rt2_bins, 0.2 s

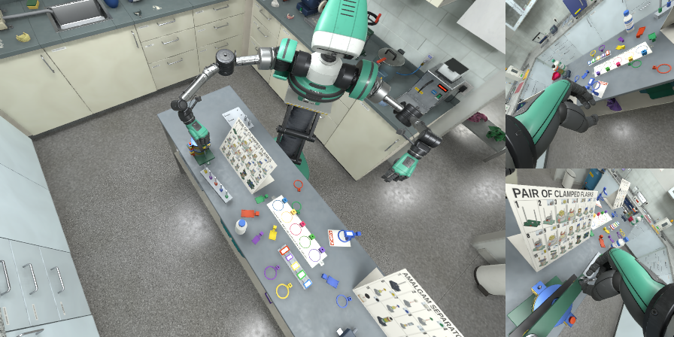R 494 -487 202, 0 0 -100, 35 94 0, 8, tips 15 31 124, 15 62 125, 7 44 74, -10 41 66, -21 39 60. L 467 401 321, 0 0 -100, -92 39 0, 18, tips 15 -31 124, 23 -64 125, 6 -63 125, -10 -40 66, -22 -39 59. Base. Camera 1100 -163 1214, -46 -3 -88, -27 96 10

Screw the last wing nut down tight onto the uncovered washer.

0 128 128 126 128 128 127 235 128 128 128 128 128 128 128 128 128 128 128 128 128 128 128 128 128 128 128 128 128 207 128 128 128 128 128 128 128 128 128 128 128 128 128 128 128 128 128 128
